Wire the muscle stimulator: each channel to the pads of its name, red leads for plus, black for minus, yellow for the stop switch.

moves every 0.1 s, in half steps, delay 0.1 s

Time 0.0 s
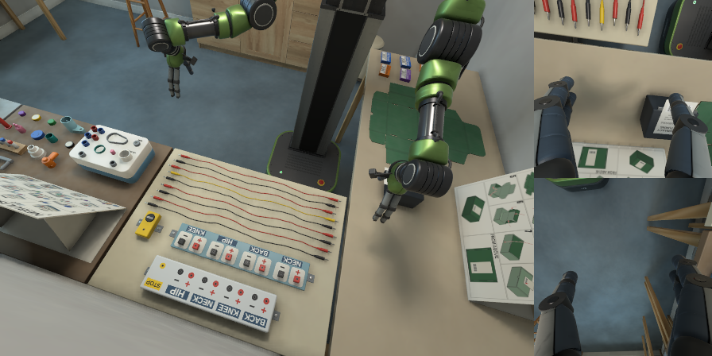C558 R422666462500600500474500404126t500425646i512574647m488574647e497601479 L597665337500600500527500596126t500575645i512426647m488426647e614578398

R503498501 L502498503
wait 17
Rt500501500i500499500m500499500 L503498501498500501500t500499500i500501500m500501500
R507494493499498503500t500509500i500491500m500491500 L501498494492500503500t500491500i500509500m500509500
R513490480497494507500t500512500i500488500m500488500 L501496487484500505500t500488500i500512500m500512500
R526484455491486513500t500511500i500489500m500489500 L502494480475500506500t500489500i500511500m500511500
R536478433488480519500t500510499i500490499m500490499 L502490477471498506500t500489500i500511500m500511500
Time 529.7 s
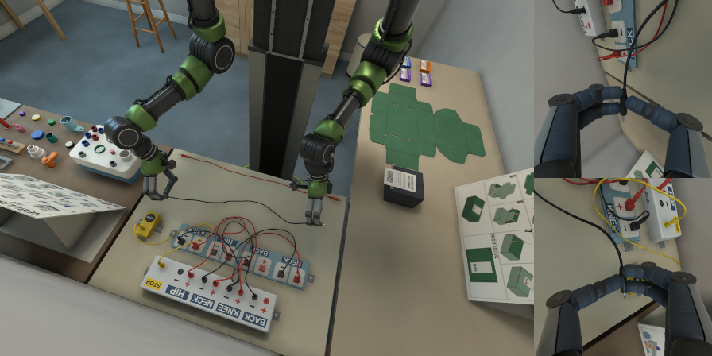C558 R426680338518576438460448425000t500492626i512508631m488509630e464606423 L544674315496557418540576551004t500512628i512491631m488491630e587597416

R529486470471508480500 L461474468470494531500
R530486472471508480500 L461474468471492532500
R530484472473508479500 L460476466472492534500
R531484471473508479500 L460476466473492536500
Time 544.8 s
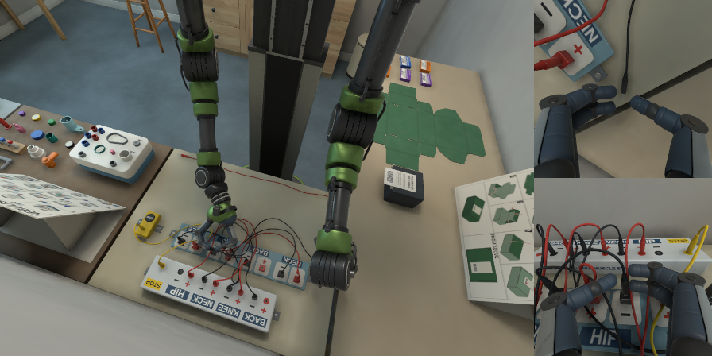C558 R467687298479527406402496520013t500484630i512514630m488514630e455613417 L554690286500600500582500558017t500518629i512484631m488484631e556609357

R498500501t500501500i500495500m500499500
Ri500495500
Rt500501499i500500499m500498499
Rt500506497i500497498m500495498
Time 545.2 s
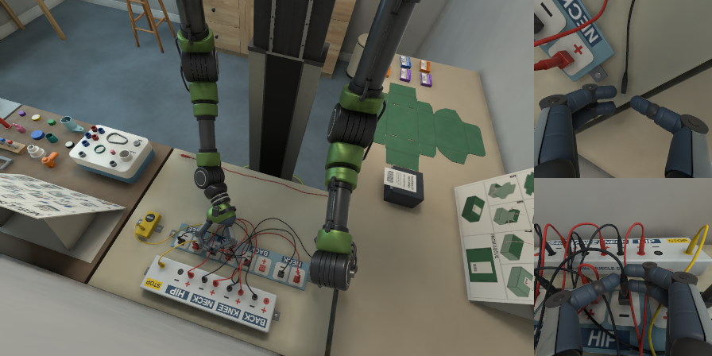C558 R467687298479527406402496520005t500488630i512509631m488512631e455613417 L554690286500600500582500558017t500518629i512484631m488484631e556609357

Rt500510494i500494496m500492496
Rt500512492i500492495m500490495
hold
hold
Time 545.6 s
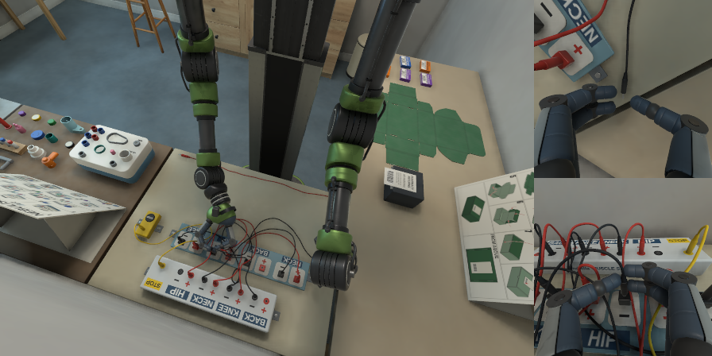C558 R467687298479527406402496520003t500490629i512509630m488511631e455613417 L554690286500600500582500558017t500518629i512484631m488484631e556609357

Rt500510494
hold
hold
R499486503
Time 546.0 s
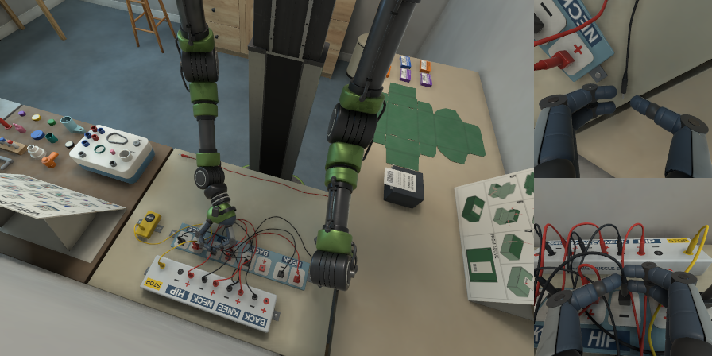C558 R467687298479527406402496520002t500490628i512508630m488511631e455613417 L554690286500600500582500558017t500518629i512484631m488484631e556609357

R499474503
R500462500497500499500
R498458501494500499500
R495450503490500499500t500507496i500495498m500493497
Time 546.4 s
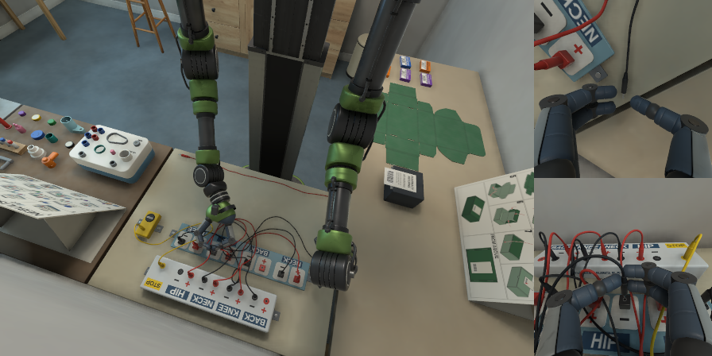C558 R467683298479527406402497520002t500490628i512508630m488511631e455613420 L554690286500600500582500558017t500518629i512484631m488484631e556609357

R488440503486500500500
R472442501487500501500
R457450499488502503500
R444464493
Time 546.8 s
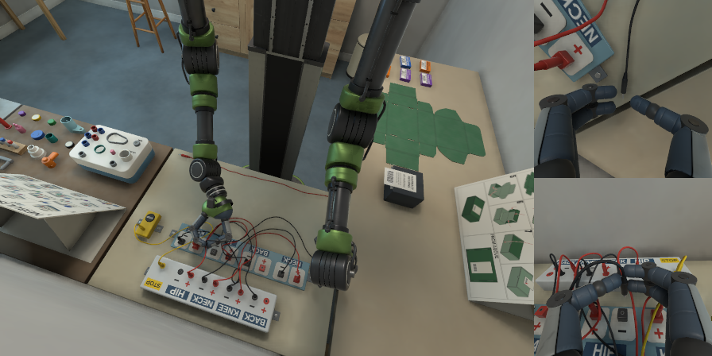C558 R465675298480521404402498520002t500490629i512508630m488511631e455612425 L554690286500600500582500558017t500518629i512484631m488484631e556609357

R440474483493502504500
R439484467496500505500
R443494453499500506500
R448504443503498505500
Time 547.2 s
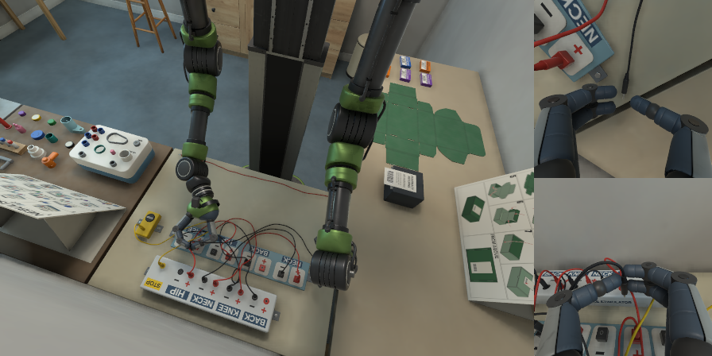C558 R454670294479516404402496521002t500490629i512508630m488511631e457612424 L554690286500600500582500558017t500518629i512484631m488484631e556609357

R454514442506496506500
R466528450512494504500
R478542462514494503500
R488544477514496500500
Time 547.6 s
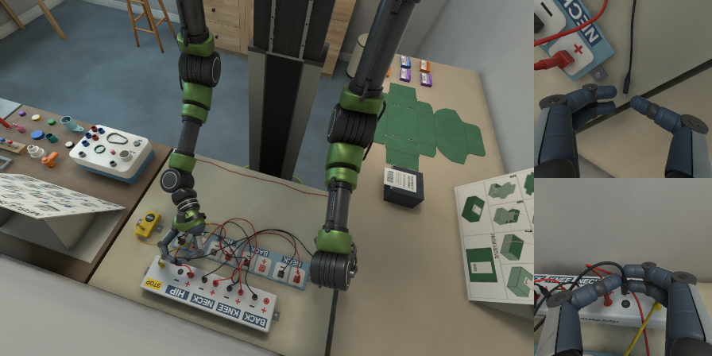C558 R447672285480519404402493519002t500490629i512508630m488511631e456613413 L554690286500600500582500558017t500518629i512484631m488484631e556609357

R495536489511496498500
R500522496
R500510500
hold
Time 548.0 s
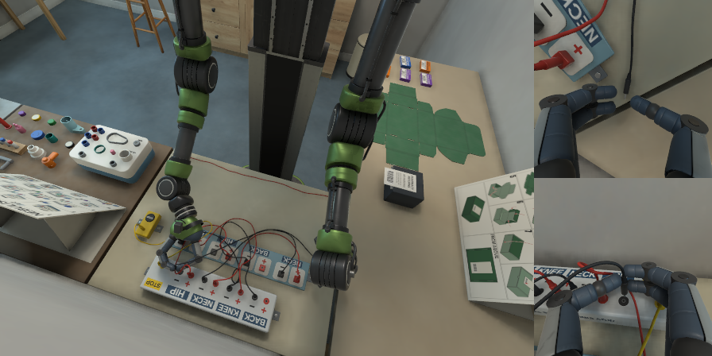C558 R445679282483525405402492516002t500490629i512508630m488511631e454613406 L554690286500600500582500558017t500518629i512484631m488484631e556609357

hold
hold
hold
hold
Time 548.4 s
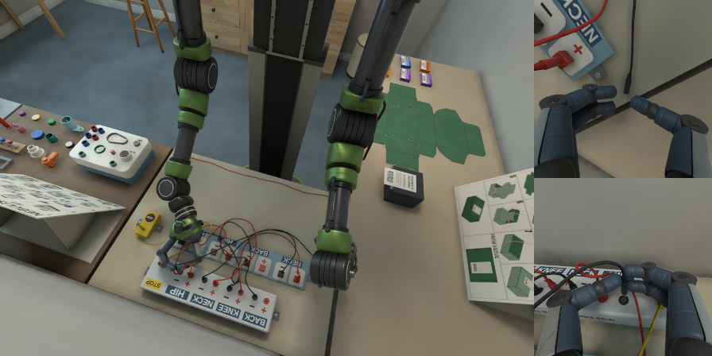C558 R445679282483526405402492516002t500490629i512508630m488511631e454613406 L554690286500600500582500558017t500518629i512484631m488484631e556609357

hold
hold
R499500503504500495500
R500502504506502491500
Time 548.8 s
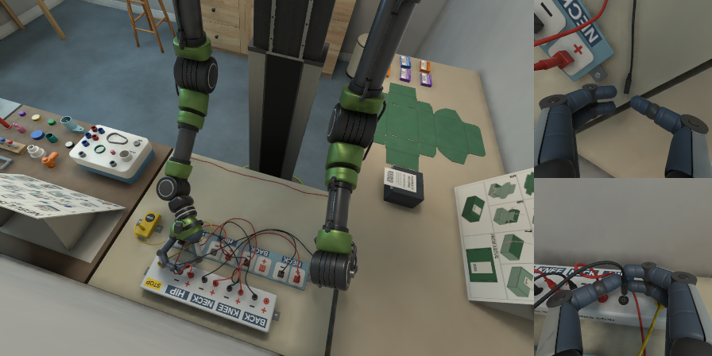C558 R445679282483526405402492516002t500490629i512508630m488511631e454613406 L554690286500600500582500558017t500518629i512484631m488484631e556609357

R500504504
R501508502
R501510497
R500510496
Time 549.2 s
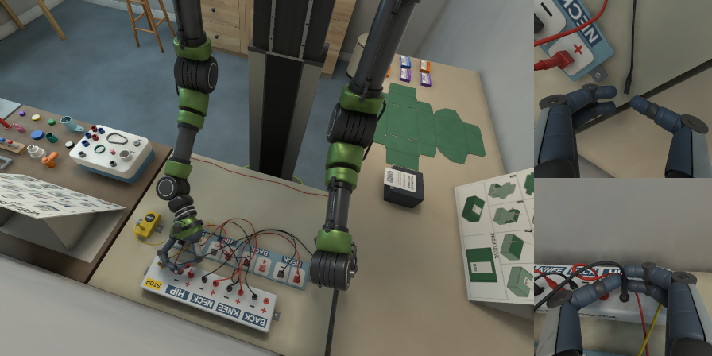C558 R445680282483529406402495517002t500490629i512508630m488511631e454613406 L554690286500600500582500558017t500518629i512484631m488484631e556609357

R501508497
R500508500
R499508503m500493496
R499508503t500508495i500494497m500492496
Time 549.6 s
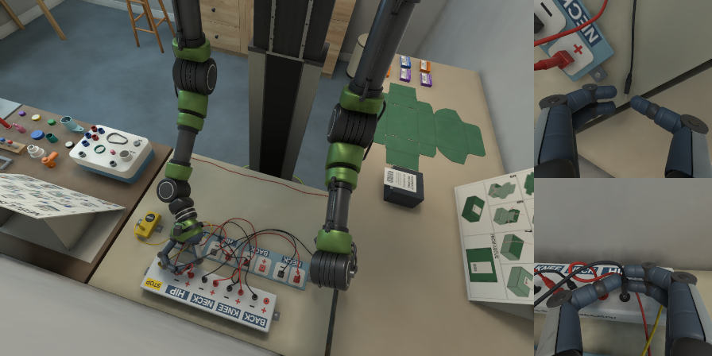C558 R445682282483529406402495517002t500490629i512508630m488511631e453613404 L554690286500600500582500558017t500518629i512484631m488484631e556609357

Rt500509494i500493496m500491495
R499504503t500510494
hold
hold
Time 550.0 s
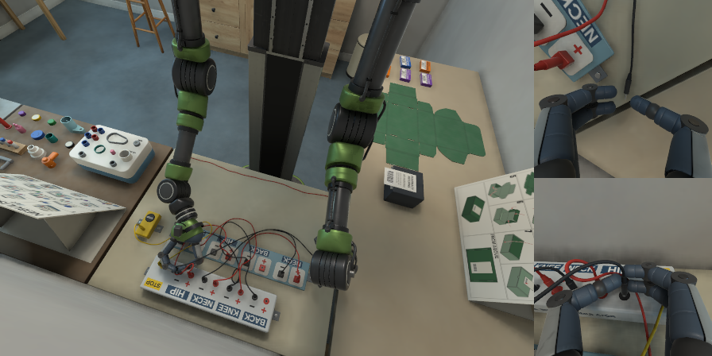C558 R445683282483529406402495517002t500490628i512508630m488511631e453613403 L554690286500600500582500558017t500518629i512484631m488484631e556609357

hold
R501502502t500512492i500491495m500489494
R503504501t500518486i500486491m500484490
R503506501t500519484i500485490m500482489
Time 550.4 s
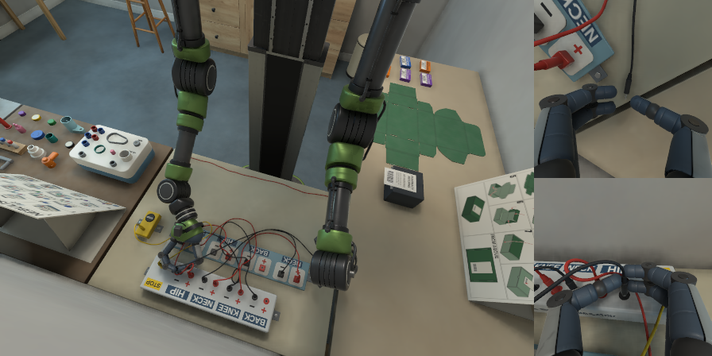C558 R445683282483529406402495517001t500491628i512508630m488511631e453613403 L554690286500600500582500558017t500518629i512484631m488484631e556609357

R501506502
R502510503t500516488i500489492
R501516506i500490493
R503522508
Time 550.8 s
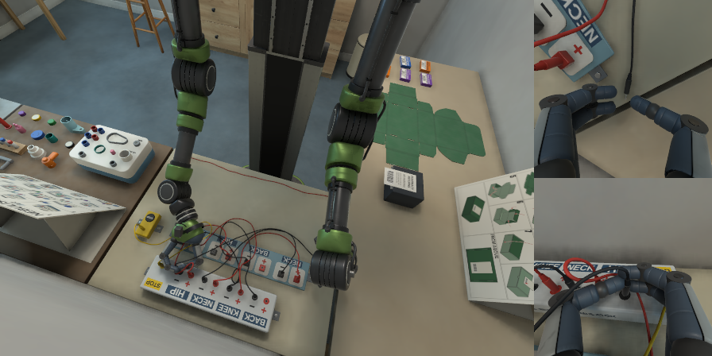C558 R446684282483529406402495517000t500494625i512503627m488513630e453612403 L554690286500600500582500558017t500518629i512484631m488484631e556609357

R502528511
R502528511
hold
R500518512
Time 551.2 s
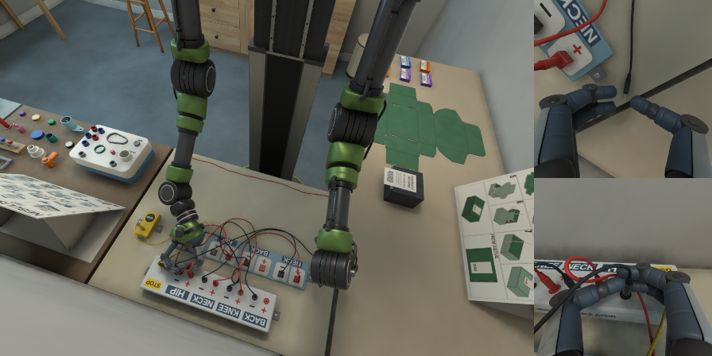C558 R446684281483528406402494517000t500496624i512502627m488513631e453612400 L555690286500600500582500558017t500518629i512484631m488484631e556609357

R499506513t500513491m500479488
R499502513t500506496i500498497m500484491
R499500513t500495503i500509502m500495496
Rt500486506i500516504m500502499
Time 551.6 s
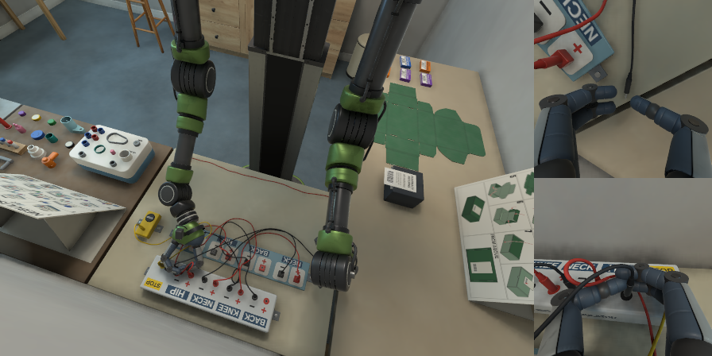C558 R446685281483529406402494517000t500497623i512500626m488513632e453612401 L555691286500600500582500558017t500518629i512484631m488484631e556609357

Rt500485507i500516504m500503499
Rt500487505i500514503m500504499
Ri500506501
Rt500498500i500502500
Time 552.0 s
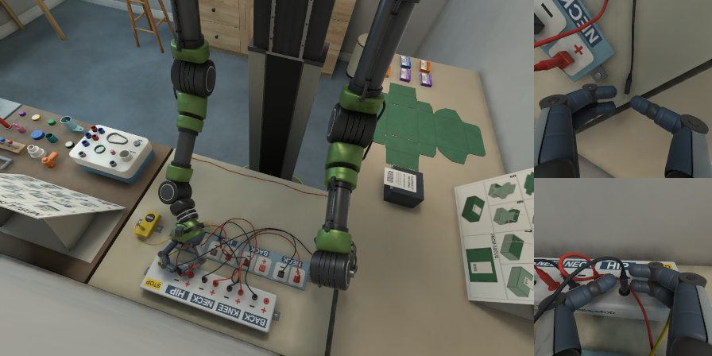C558 R446685282483529406402495517017t500482630i512517631m488516630e453612402 L554690286500600500582500558017t500518629i512484631m488484631e556610357

Ri500499500m500502500
Rt500501500m500501500
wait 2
R498492501497494499500
R496486505496490498500t500504500i500496500m500497500
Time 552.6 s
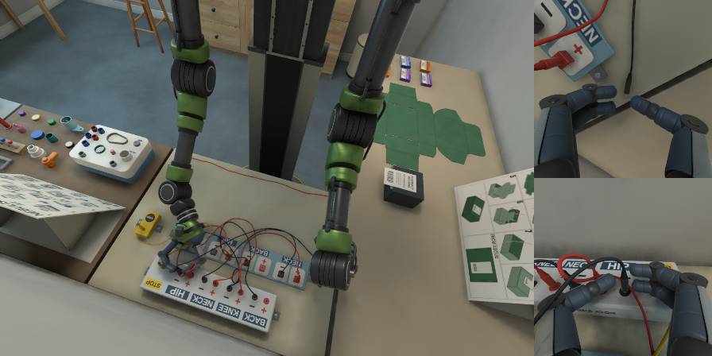C558 R446685282483529406401495516018t500482629i512517631m488518630e453612402 L554690286500600500582500558017t500518629i512484631m488484631e556609357

R495486503496490498500t500505500i500495500m500495500
Rt500505500i500495500
Rt500505500i500495500m500495500
Rt500505500i500495500m500495500
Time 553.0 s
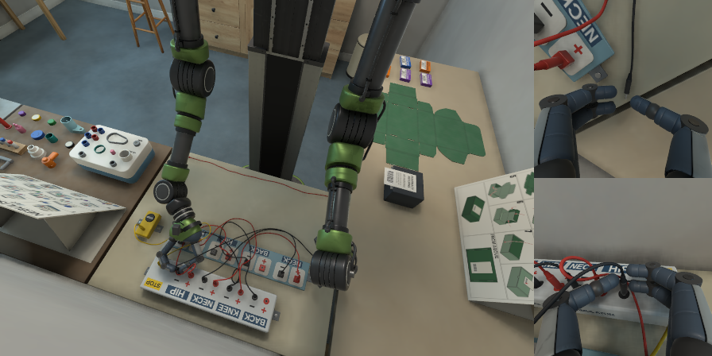C558 R445683282488527405401497512009t500487629i512512631m488514630e452612402 L554690286500600500582500558017t500518629i512484631m488484631e556609357

Rt500505500i500495500m500495500
Rt500499500i500498500m500501500
Rt500509494i500493496m500493496
Rt500518486i500487491m500487492
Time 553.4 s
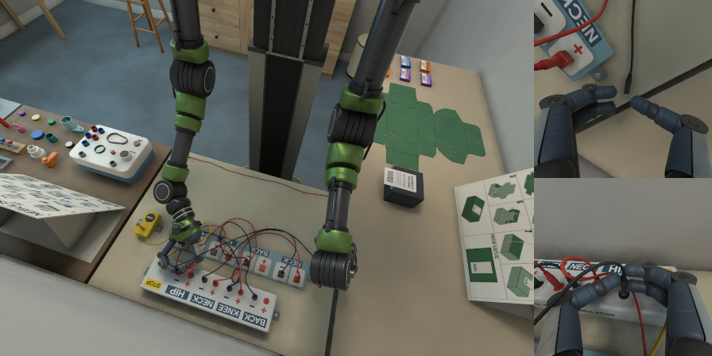C558 R445683282488527405401497512005t500488630i512509631m488512631e452612402 L554690286500600500582500558017t500518629i512484631m488484631e556609357

Rt500523481i500482488m500482489
Rt500520483i500484489
Rt500518485i500487491
hold
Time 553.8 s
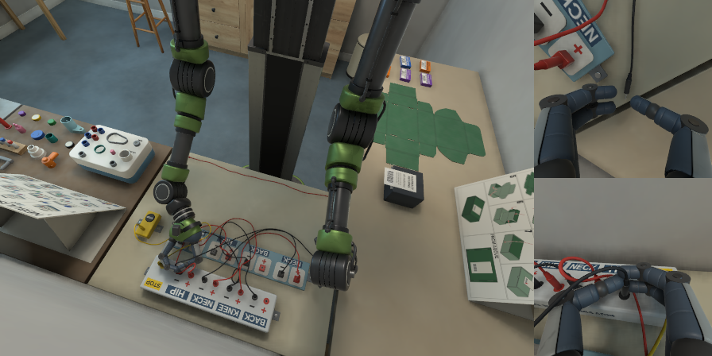C558 R445683282488527405401497512000t500493626i512502628m488512630e452612401 L554690286500600500582500558017t500518629i512484631m488484631e556609357

R499502506
R499504506
R499508506
R500514507
R501518509
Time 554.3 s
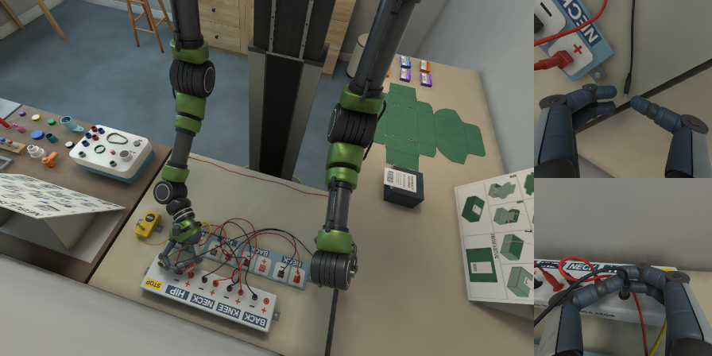C558 R445684282488527405401496512000t500493626i512502628m488512629e452612401 L555690286500600500582500558017t500518629i512484631m488484631e556609357

R501522509
hold
hold
hold
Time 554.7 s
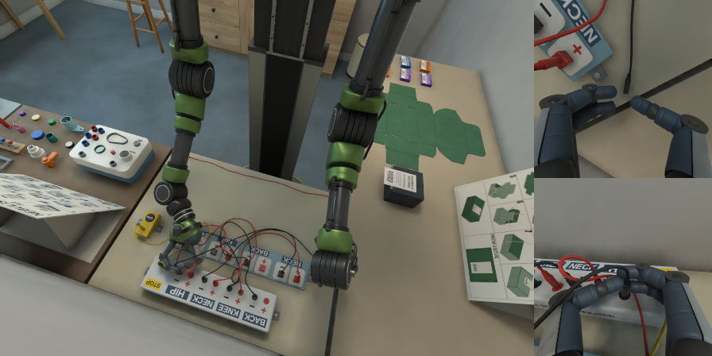C558 R446684282488527404401496512000t500494625i512501628m488512629e452612400 L555690286500600500582500558017t500518629i512484631m488484631e556609357

R500510512t500516488
R497500511t500510493i500496496m500486494
R497498511t500498501i500507501m500496499
R499496510t500489504i500515503m500503501
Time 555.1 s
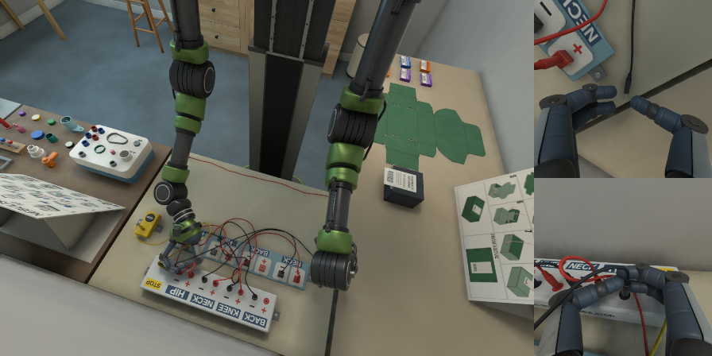C558 R446684282488528405401496512000t500494625i512501628m488512630e452612400 L555690286500600500582500558017t500518629i512484631m488484631e556609357

R499494510t500488504i500516503m500504501
Rt500489504i500514502m500505501
Ri500506500m500503500
Rt500499500i500501500
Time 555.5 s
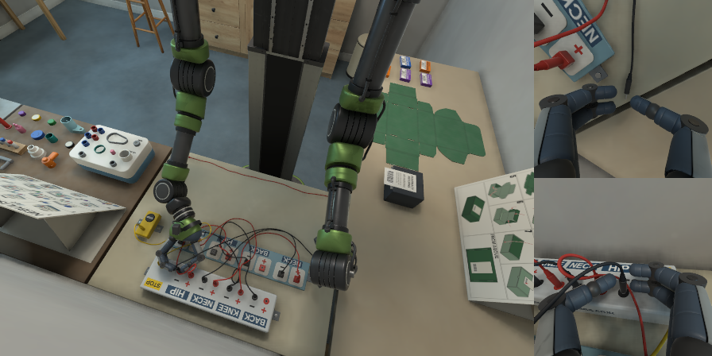C558 R445683283488528405401497512018t500482630i512517631m488516631e453612402 L554690286500600500582500558017t500518629i512484631m488484631e556610357

hold
Rt500502499
Ri500499500
hold
R501500502496500500500
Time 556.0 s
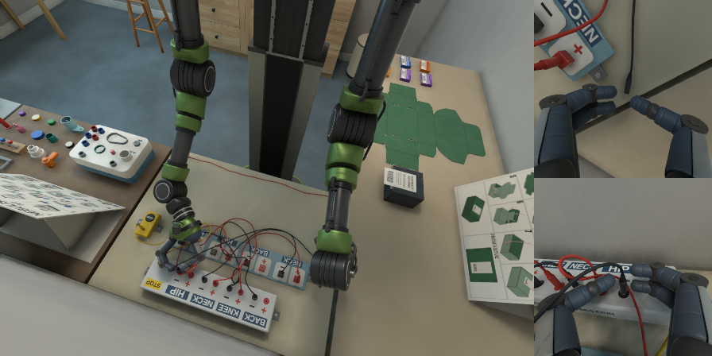C558 R445683283488527405401497512018t500482630i512517631m488517630e452612402 L554690286500600500582500558017t500518629i512484631m488484631e556609357

R499500503494500501500t500504500i500496500m500496500
R499500503494500501500t500505500i500495500
Rt500505500i500495500m500495500
Rt500505500i500495500m500495500
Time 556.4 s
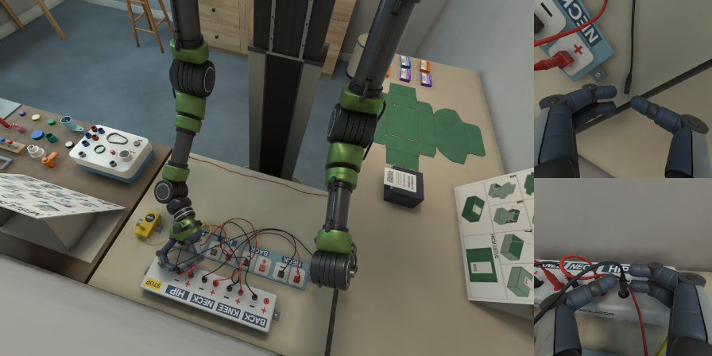C558 R445683283488525404401496512012t500485629i512514631m488514630e452612401 L554690286500600500582500558017t500518629i512484631m488484631e556609357

Rt500505500i500495500m500495500
Rt500500499i500495500m500498500
Rt500501499i500499499
Rt500510494i500493496m500493496
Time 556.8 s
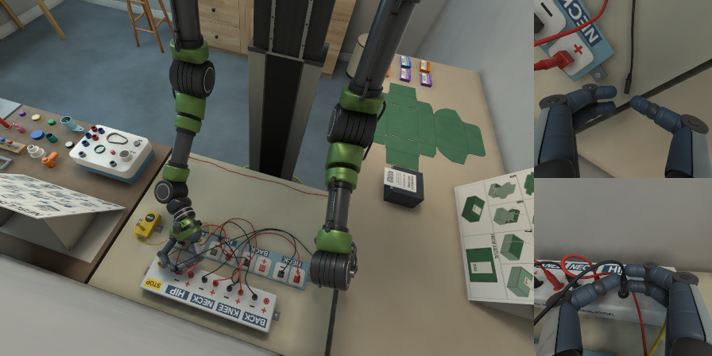C558 R445683283488524404401496512005t500488630i512510631m488511631e452612401 L554690286500600500582500558017t500518629i512484631m488484631e556609357

Rt500519487i500488492m500487492
Rt500522482i500483489m500483489
hold
R499502503
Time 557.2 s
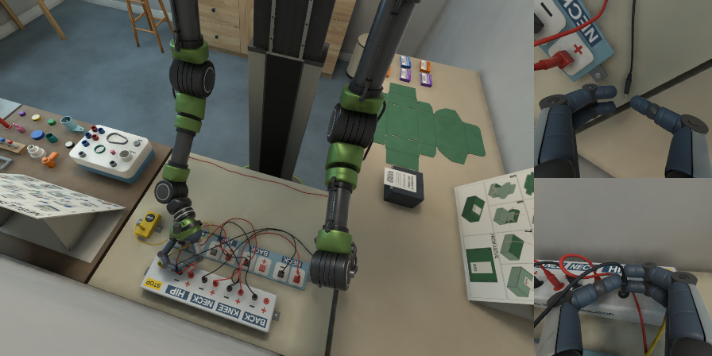C558 R445683283488524404401496512002t500491628i512509630m488510630e452612401 L554690286500600500582500558017t500518629i512484631m488484631e556609357

R500504504t500516489i500487492m500485492
R500508504t500514491i500489493m500487493
R500514507t500516489i500488492m500485492
R500518507t500518487i500486491m500483491
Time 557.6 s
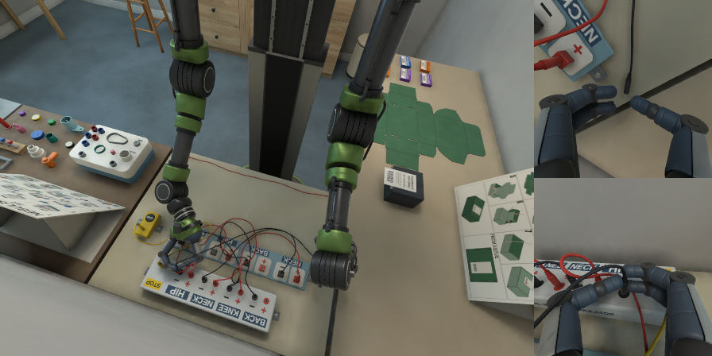C558 R445683283488524404401496512000t500492627i512507630m488510630e452612401 L555690286500600500582500558017t500518629i512484631m488484631e556609357

R498520508t500518486i500485490m500483490
R499520510i500485489
Rt500518486
hold
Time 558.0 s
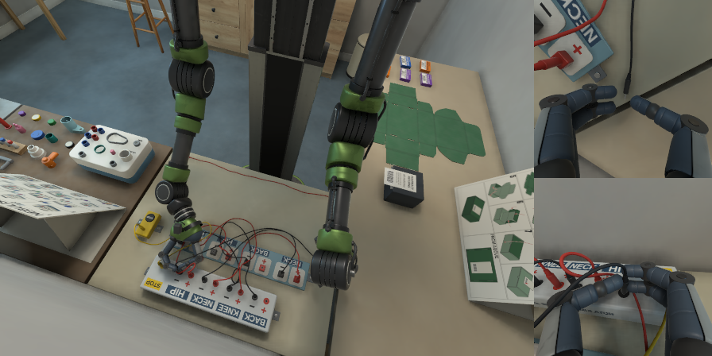C558 R445684283488524404401496512000t500492626i512507630m488511629e452612400 L555690286500600500582500558017t500518629i512484631m488484631e556609357

hold
R498510508t500517487
R499502506t500512492i500491493m500488494
R499498506t500500499i500502498m500497499
R500498504t500491503i500509500m500505501
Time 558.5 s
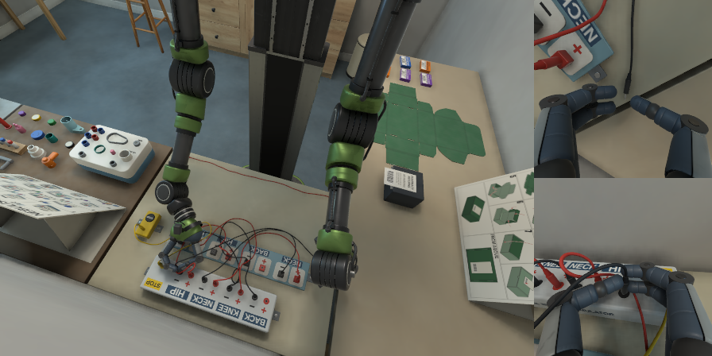C558 R445684283488525404401496512000t500492626i512506630m488511629e452612400 L555690286500600500582500558017t500518629i512484631m488484631e556609357

R500500504503498501500t500490504i500510500m500506502
R500504504506498501500t500490504i500509500m500506502
R500502504507500503500t500495502i500505500
Rt500499500i500502500m500501500
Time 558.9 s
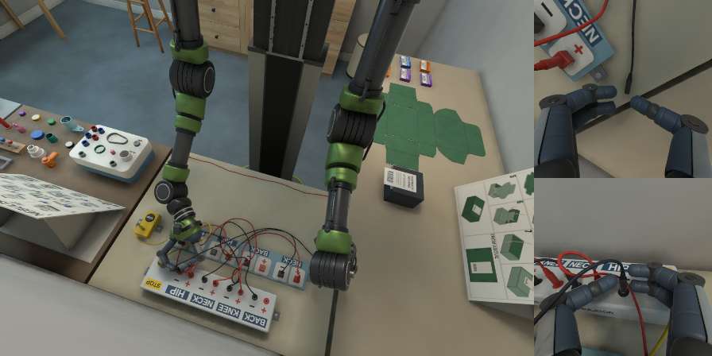C558 R445684283488527404401495511015t500483629i512515630m488516630e452612401 L554690286500600500582500558017t500518629i512484631m488484631e556610357

R501498502
hold
hold
hold
R500492500i500500501
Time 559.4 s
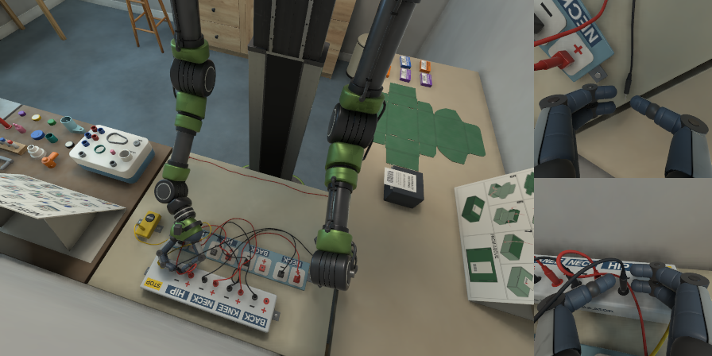C558 R445684283487528405401494512018t500482629i512517630m488517631e453612402 L554690286500600500582500558017t500518629i512484631m488484631e556609357

R501486502
R504486500
R507492500i500499500
R507504500
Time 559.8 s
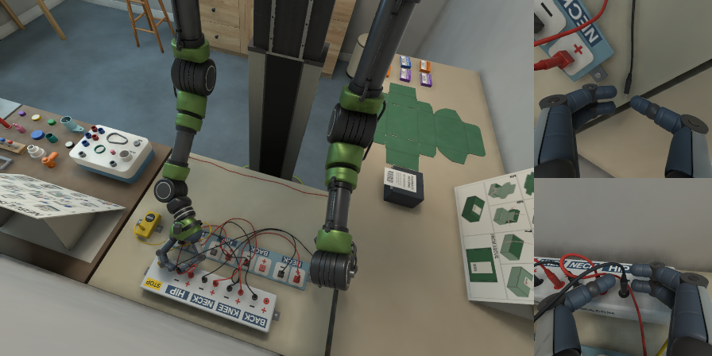C558 R446683283487528405401494512018t500482629i512517631m488517631e453613403 L554690286500600500582500558017t500518629i512484631m488484631e556609357

R503510501t500504500i500495499m500496500
R498510501t500505500i500494500m500495500
R497506502t500505500m500495500
R495502503t500505500i500495500m500495500
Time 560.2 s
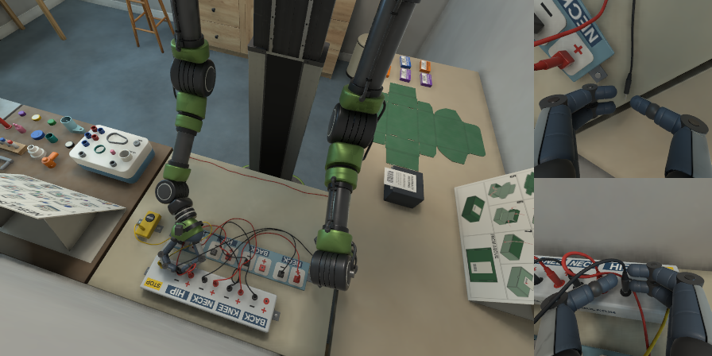C558 R446684283487528405401494512010t500486629i512513631m488514631e453612402 L554690286500600500582500558017t500518629i512484631m488484631e556609357

R495500503t500505500i500495500m500495500
R497498502t500501500i500495500m500499500
Rt500503498i500497498m500498498
R500498500t500509494i500493495m500493496
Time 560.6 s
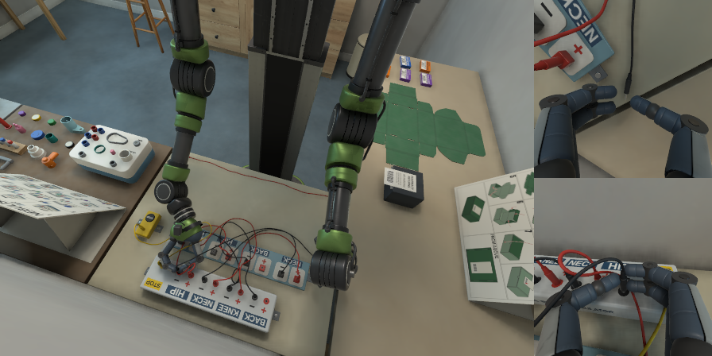C558 R446684283487528405401494511005t500488630i512510632m488511631e452612402 L554690286500600500582500558017t500518629i512484631m488484631e556609357

Rt500514491i500490494m500490495
Rt500514491i500489494m500489495
hold
hold
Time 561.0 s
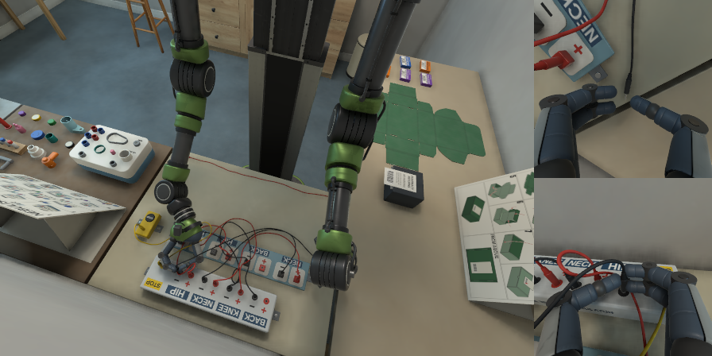C558 R445684283487528405401494512002t500490629i512509631m488510630e452612402 L554690286500600500582500558017t500518629i512484631m488484631e556609357

R500502500t500517487i500486491m500486492
R500504500t500518486
R499510503i500485490m500485491
R499514506t500517488
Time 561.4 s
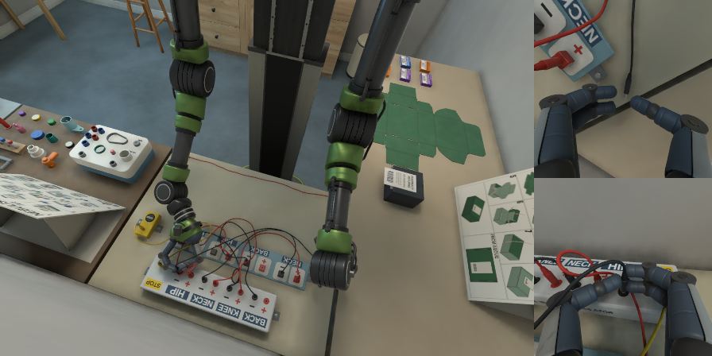C558 R445685282487528405401494512001t500491627i512508631m488510630e452612401 L554690286500600500582500558017t500518629i512484631m488484631e556609357

R499518506
R498522508
R498522508502500499500
hold
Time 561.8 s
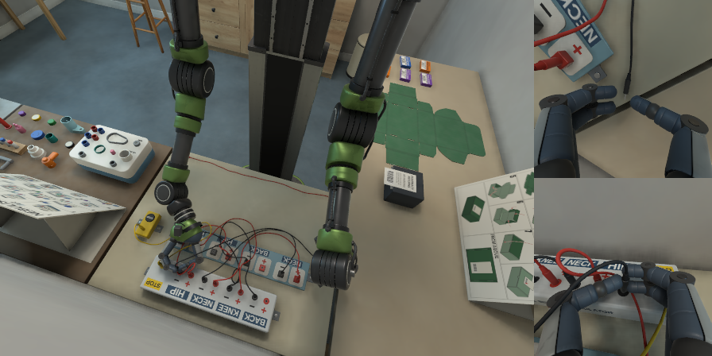C558 R445685282487527405401494511000t500492626i512507631m488510629e452612400 L555690286500600500582500558017t500518629i512484631m488484631e556609357

hold
hold
R500510507t500513492i500489492m500486494
R500502504t500504498i500497496m500494498
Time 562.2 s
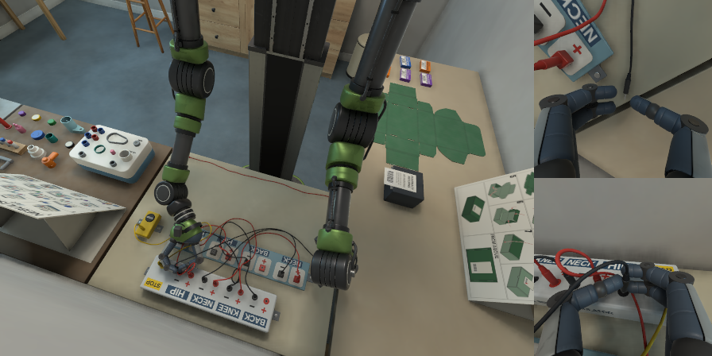C558 R445685282488528405401494511000t500492626i512506631m488511629e452612399 L555690286500600500582500558017t500518629i512484631m488484631e556609357

R500496504t500494502i500507499m500502501
R500494504t500490504i500510500m500505502
R502492511t500490504i500510500m500506502
R503490520t500492503i500508500m500506502
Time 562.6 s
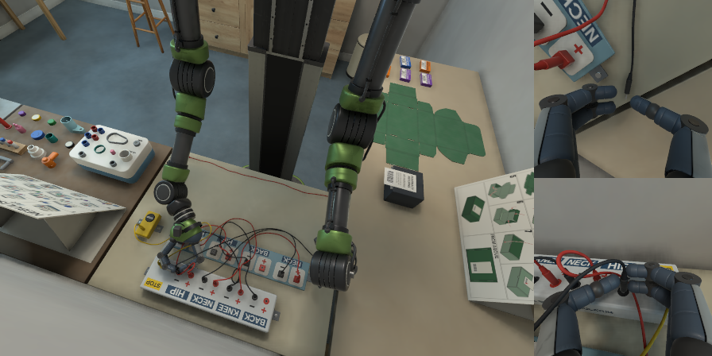C558 R445685282487529405401494511010t500486628i512513630m488513630e452612401 L554690286500600500582500558017t500518629i512484631m488484631e556609357

R505488530t500497501i500506500m500503501
R502486537t500500499m500501500
R489482540t500501499i500499500
R473476536
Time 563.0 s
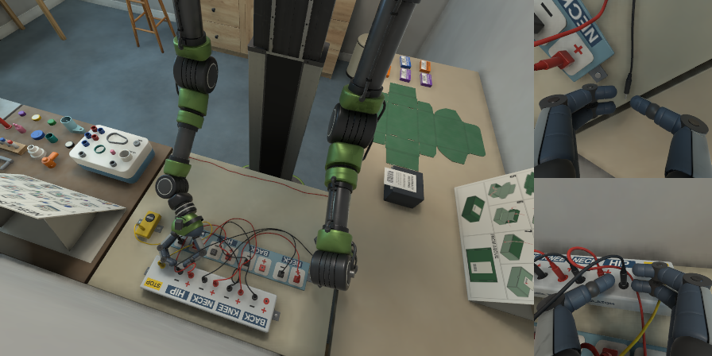C558 R446683287488529405401494511020t500481630i512520630m488517631e454613407 L554690286500600500582500558017t500518629i512484631m488484631e556609357

R460466530t500501500i500497500m500499500
R457460525
R467468516
R483482511
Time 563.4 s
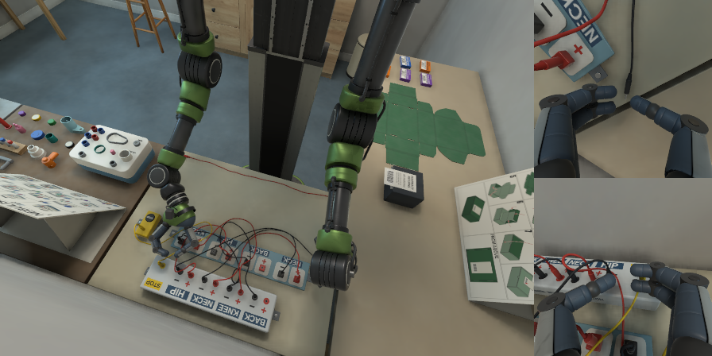C558 R440677292488528405401494511017t500482629i512517630m488517631e456613413 L554690286500600500582500558017t500518629i512484631m488484631e556609357

hold
hold
hold
R501462502
